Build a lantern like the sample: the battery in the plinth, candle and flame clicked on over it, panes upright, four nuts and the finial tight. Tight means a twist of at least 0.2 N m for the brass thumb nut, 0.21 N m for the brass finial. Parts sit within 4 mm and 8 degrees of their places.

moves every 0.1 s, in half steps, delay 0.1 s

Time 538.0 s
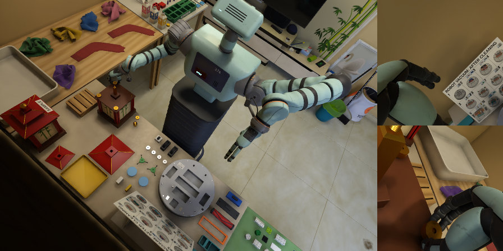C558 R448782476500600500400500504019t512522604i520554605m506554605e525741526 L580671330500600499561501579080t513510603i518411604m503410605e663623377

R500498500500420500500t500498500i500502500m500502500
R502498499500404500500t500496500i500505500m500505500
R501498502499402498500t500496500i500506500m500506500
R501498502499406498500
R502498496497412499500
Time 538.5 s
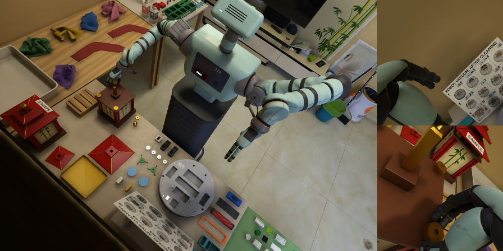C558 R448782475500600501428500431030t512517604i520560605m506560605e502709547 L580671330500600499561501579080t513510603i518411604m503410605e663623377

R501496497497434499500i500501500
R498496501499460498500e396388453
R497496502500472500500
R497496502501476502500
R502494499500476500500
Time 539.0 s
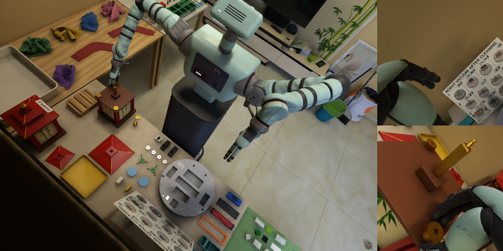C558 R448782475499600500468500405033t512516604i520562605m506562605e482687541 L580671330500600499561501579080t513510603i518411604m503410605e663623377

R504496502499474498500
R501496502500474500500
R500498500500470500500
R502498499502444499500
R500496496500418500500e479538471
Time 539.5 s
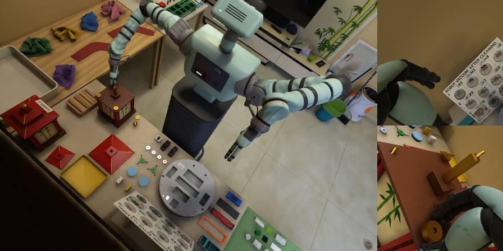C558 R448782476500600500497500400033t512516604i520562605m506562605e486698542 L580671331500600499561501579080t513510603i518411604m503410605e663623378

R500498496500406500500
R501498497500402500500
R500498500503402501500
R501496502503404501500
R501496502503404501500
